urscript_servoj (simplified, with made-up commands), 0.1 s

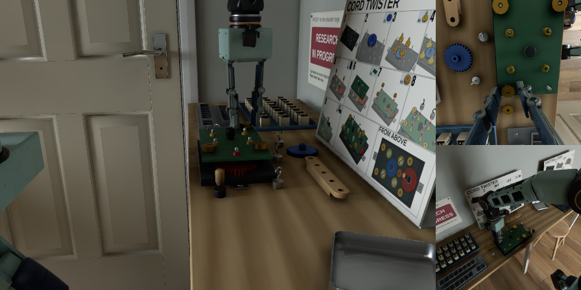R joints -23 30 -3 92 2 58 96, 518 191 67, 0 1 -100, -97 -23 0, 34. Torso joints 283. Base. Camera 401 -610 261, 7 95 -30, 100 -8 -2
servoj([-0.4101, 0.5218, -0.0567, 1.6058, 0.0424, 1.0165, 1.6823])
rq_move(191)
set_torso([0.283])
set_base([0.000, 0.000, 0.0000])

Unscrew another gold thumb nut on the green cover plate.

servoj([-0.4903, 0.5258, -0.1661, 1.6066, 0.1062, 1.0156, 2.1140])
set_base([0.000, 0.000, -0.0001])
